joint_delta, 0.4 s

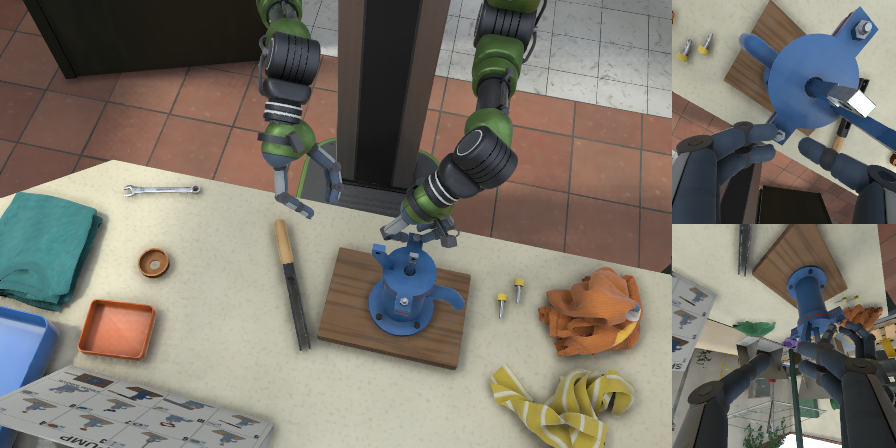R joints -20 -11 125 -21 -60 -100, 517 -53 326, 48 53 -71, -74 67 0, 30, tips 0 -24 146, 12 23 147, -12 23 146. L joints -4 -1 107 37 -80 125, 498 118 219, 4 -7 -100, 48 -87 9, 20, tips 0 23 129, 12 -15 131, -12 -15 131. Torso joints 831. Camera 1038 64 1277, -45 -8 -89, -18 98 1

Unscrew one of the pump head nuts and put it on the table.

R500500500500500500501t500500500i500500500m500500500 L500497484502515488495t500495500i500499499m500500500
